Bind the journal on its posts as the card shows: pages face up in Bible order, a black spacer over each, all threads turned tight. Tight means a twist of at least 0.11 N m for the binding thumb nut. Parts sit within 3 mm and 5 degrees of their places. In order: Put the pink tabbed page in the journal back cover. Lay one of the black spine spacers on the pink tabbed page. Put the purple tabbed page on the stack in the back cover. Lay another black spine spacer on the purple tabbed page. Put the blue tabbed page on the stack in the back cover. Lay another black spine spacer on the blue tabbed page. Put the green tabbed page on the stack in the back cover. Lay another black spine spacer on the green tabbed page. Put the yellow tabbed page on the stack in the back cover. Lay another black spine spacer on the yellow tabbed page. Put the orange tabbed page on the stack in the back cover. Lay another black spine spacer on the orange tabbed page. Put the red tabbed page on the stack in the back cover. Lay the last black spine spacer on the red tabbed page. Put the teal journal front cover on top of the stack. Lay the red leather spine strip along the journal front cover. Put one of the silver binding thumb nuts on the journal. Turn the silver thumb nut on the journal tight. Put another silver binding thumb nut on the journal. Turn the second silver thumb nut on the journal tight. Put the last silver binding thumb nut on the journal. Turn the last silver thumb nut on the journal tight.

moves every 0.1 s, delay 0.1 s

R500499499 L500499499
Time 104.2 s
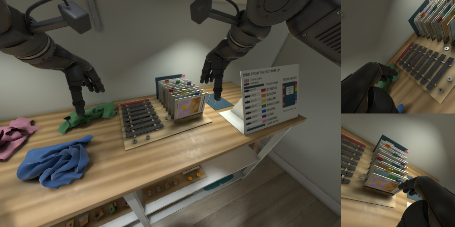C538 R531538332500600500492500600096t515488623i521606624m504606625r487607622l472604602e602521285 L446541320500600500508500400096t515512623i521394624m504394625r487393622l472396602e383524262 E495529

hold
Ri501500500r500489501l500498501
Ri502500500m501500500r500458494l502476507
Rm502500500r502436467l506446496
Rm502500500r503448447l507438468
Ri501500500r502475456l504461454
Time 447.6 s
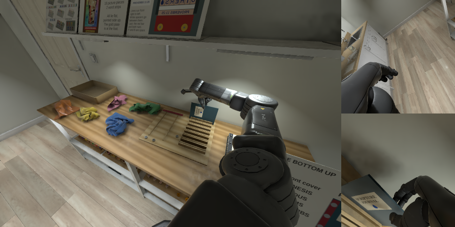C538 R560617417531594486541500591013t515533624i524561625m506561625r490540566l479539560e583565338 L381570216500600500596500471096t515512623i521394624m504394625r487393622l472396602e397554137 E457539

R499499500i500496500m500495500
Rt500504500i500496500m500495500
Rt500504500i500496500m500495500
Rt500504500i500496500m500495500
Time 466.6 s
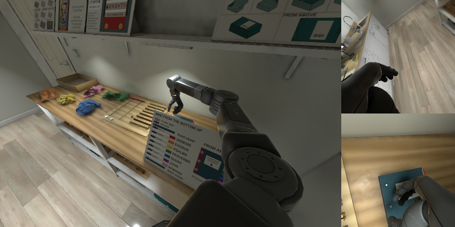C538 R502623410450586488583552520028t515525624i523569625m506568625r490540566l478539559e558566348 L381570216500600500596500471096t515512623i521394624m504394625r487393622l472396602e399554136 E457539

R500499500 B558518510
B555517510
B549516509
B542514508
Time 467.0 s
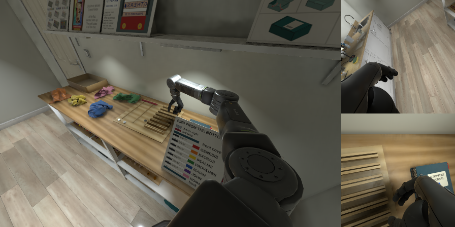C539 R503623410450586488584551520028t515525624i523569625m506568625r490540566l478539559e559566348 L382570216500600500596500471096t515512623i521394624m504394625r487393622l472396602e400554135 E457539

B534511506
B525507505
B514504503
B506502501
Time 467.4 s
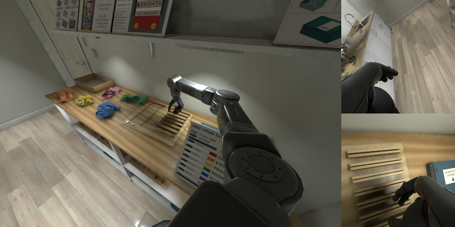C539 R503623410450586488584551520028t515525624i523569625m506568625r490540566l478539559e558566349 L382570216500600500596500471096t515512623i521394624m504394625r487393622l472396602e400554136 E457539

B508502501
B517503503
B528506505
B538509506
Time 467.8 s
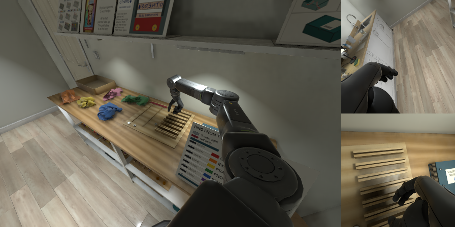C538 R501622411449585488583552520028t515525624i523569625m506568625r490540566l478539559e554567351 L381569216499600501596501471096t515512623i521394624m504394625r487393622l472396602e396554138 E457539

B546511508
B552512509
B556513510
B557513510
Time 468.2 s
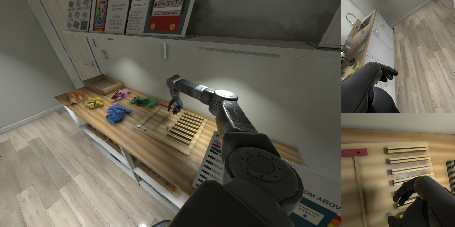C539 R502623410450586488583551520028t515525624i523569625m506568625r490540566l478539559e555566350 L382570216500600500596500471096t515512623i521394624m504394625r487393622l472396602e398554137 E457539

B558513510
B556513510
B553512509
B548511508
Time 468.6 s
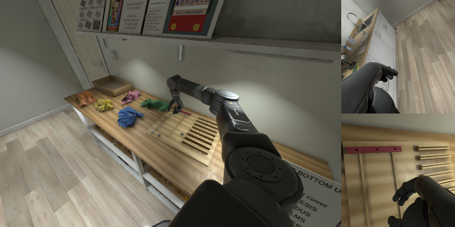C539 R502623410450586488583551520028t515525624i523569625m506568625r490540566l478539559e558566348 L382570216500600500596500471096t515512623i521394624m504394625r487393622l472396602e400554135 E457539

B541510507
B532508506
B522505504
B511502502
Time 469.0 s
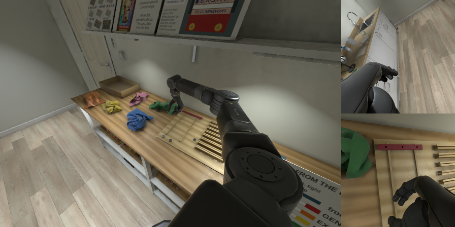C539 R503623410450586488584551520028t515525624i523569625m506568625r490540566l478539559e558566348 L382570216500600500596500471096t515512623i521394624m504394625r487393622l472396602e400554135 E457539

hold
hold
hold
hold
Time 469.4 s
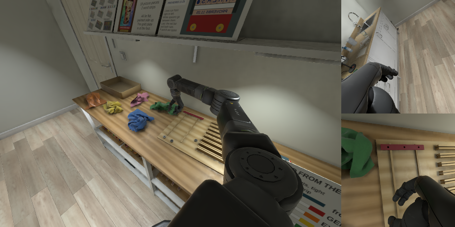C538 R502623411450586488583552520028t515525624i523569625m506568625r490540566l478539559e555566350 L381570216499600500596501471096t515512623i521394624m504394625r487393622l472396602e397554137 E457539

hold
hold
hold
hold
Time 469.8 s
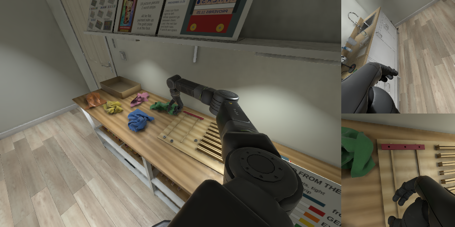C539 R502623410450586488583551520028t515525624i523569625m506568625r490540566l478539559e555566350 L382570216500600500596500471096t515512623i521394624m504394625r487393622l472396602e397554137 E457539

hold
R506500503500499500500
R512501507501498499500
R520503512503494496500
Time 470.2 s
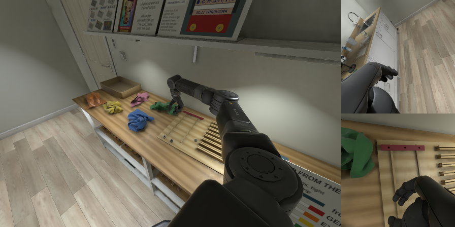C538 R504623411450586488583551521028t515525624i523569625m506568625r490540566l478539559e555566350 L382570216500600500596500471096t515512623i521394624m504394625r487393622l472396602e397554137 E457539

R525505515505489493500
R528507517506486491500
R530508518507485490500
R531509519508484489500
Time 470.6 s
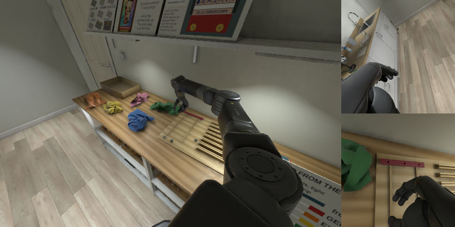C538 R514626417461591487583541536028t515525624i523569625m506568625r490540566l478539559e557566350 L382570216500600500596500471096t515512623i521394624m504394625r487393622l472396602e397554137 E457539

R533509519508484489500
R533509519507484489500
R532509519507484490500
R532509519508484490500
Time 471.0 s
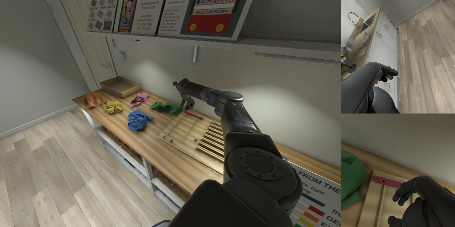C538 R528630425478597489578525558028t515525624i523569625m506568625r490540566l478539559e560567349 L382570216500600500596500471096t515512623i521394624m504394625r487393622l472396602e397554137 E457539

R532508518508484490500
R529508517508484490500e511499497
R528510516507486490500
R521517512506489492500
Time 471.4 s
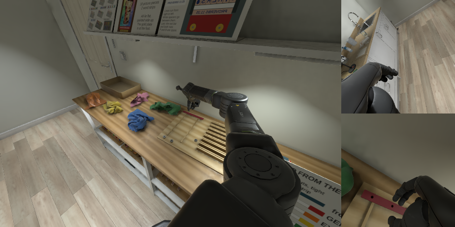C538 R541634433493600496565508576028t515525624i523569625m506568625r490540566l478539559e564568347 L381570216500600500596500471096t515512623i521394624m504394625r487393622l472396602e397554137 E457539

R514524507504492495500
R506522504
R502515502501499499500
R500507500
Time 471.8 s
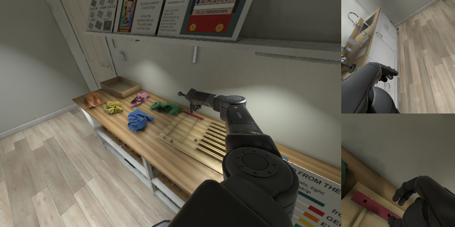C538 R547643436500600500557500582028t515525624i523569625m506568625r490540566l478539559e564571346 L381570216500600500596500471096t515512623i521394624m504394625r487393622l472396602e397554137 E457539

hold
hold
hold
R500504497500499500500
R500508494
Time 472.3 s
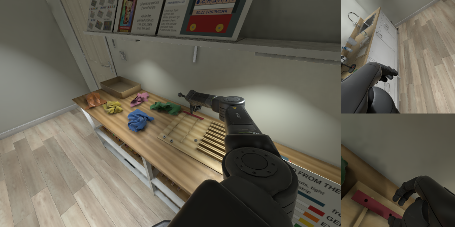C538 R547644436500600500558500582028t515525624i523569625m506568625r490540566l478539559e564572347 L381570216500600500596500471096t515512623i521394624m504394625r487393622l472396602e397554137 E457539

R500512493500499500500
R499512495
R499509497
R499506499
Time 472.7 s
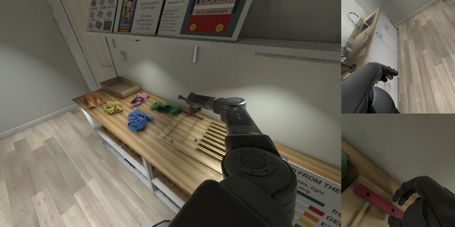C538 R547648434500600500557500582028t515525624i523569625m506568625r490540566l478539559e565573346 L381570216500600500596500471096t515512623i521394624m504394625r487393622l472396602e397554137 E457539

hold
hold
hold
Rt500505500i500495500m500495500
hold
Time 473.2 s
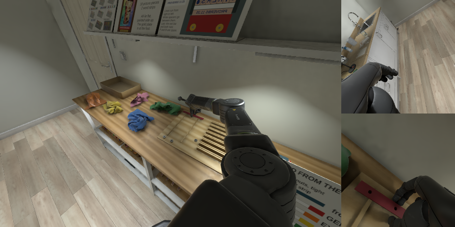C538 R547650434500600500556500583028t515525624i523569625m506568625r490540566l478539559e564574346 L381570216500600500596500471096t515512623i521394624m504394625r487393622l472396602e397554137 E457539

Ri500495500m500495500
Rt500504500i500495500m500495500
Rt500499500i500497500m500499500
Rt500504499i500498499m500498499
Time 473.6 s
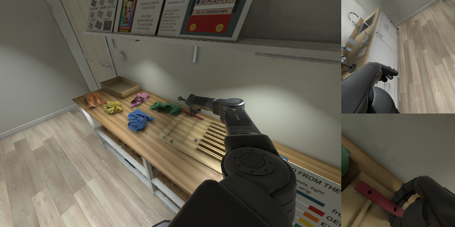C538 R547650434500600500556500583020t515529625i524564626m506563626r490540566l478539559e564574346 L381570216500600500596500471096t515512623i521394624m504394625r487393622l472396602e397554137 E457539

Rt501509498i499497499m500497498r500501498l501501498
Rt501513496i499496498m500495497r500500497
Rm500495498l501501497
Rt501512497i500494498m500494498r500500497
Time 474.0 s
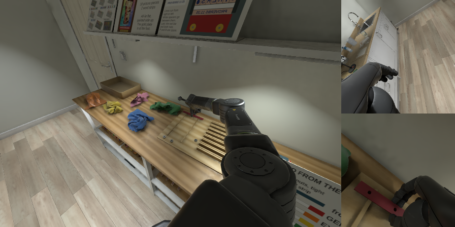C538 R547650434500600500557500583018t515530624i523563625m506563625r490540564l479540558e564574346 L381570216500600500596500471096t515512623i521394624m504394625r487393622l472396602e397554137 E457539

Rr500500497l500500498
Rr500500497l500500498
Rr500500497l500500498
R500498499
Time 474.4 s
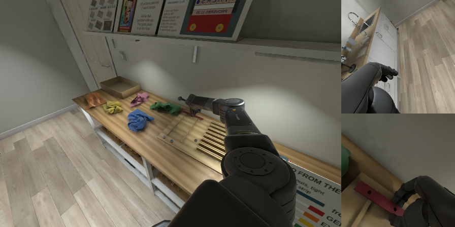C538 R547650434500600500557500583018t515530624i524563625m507563625r490540561l479540555e564574346 L381570216500600500596500471096t515512623i521394624m504394625r487393622l472396602e397554137 E457539

R499494497500498500500m499494498r500501497l500501498
R499488493500495500500
R498478488500490501500
R498470483500487501500r499501499l500501498
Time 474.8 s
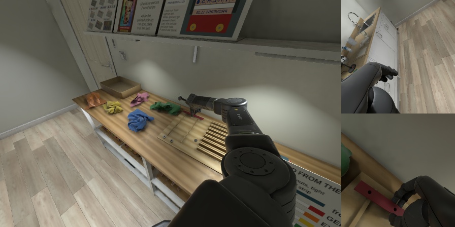C539 R547648433500600500554500584018t515530624i524563625m506563625r490541558l479541553e567572345 L382570216500600500596500471096t515512623i521394624m504394625r487393622l472396602e397554137 E457539

R498468482500487501500
R498471483500488501500
R498479488499491501500r500501499
R498487493499494500500
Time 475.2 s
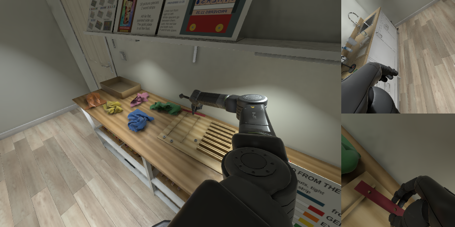C538 R546637426499600500539500592018t515530624i524563625m506563625r490541557l478542551e579565340 L381570216500600500596500471096t515512623i521394624m504394625r487393622l472396602e397554137 E457539

R498494497
hold
R499499500
hold
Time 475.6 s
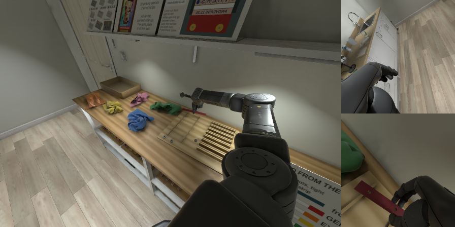C538 R545633424499600500534501594018t515530624i524563625m506563625r490542556l478542551e582564339 L381570216500600500596500471096t515512623i521394624m504394625r487393622l472396602e397554137 E457539

hold
B497500500
B489498500
B477496500
B466494500
